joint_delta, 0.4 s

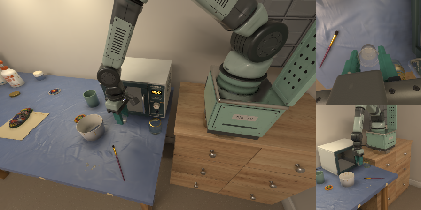R joints -19 52 0 102 0 26 25, 462 126 116, 0 0 -100, -11 -99 0, 37. Camera 224 492 556, 15 -73 -67, -98 -19 -1

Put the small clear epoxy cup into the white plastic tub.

R505584487261517658528498
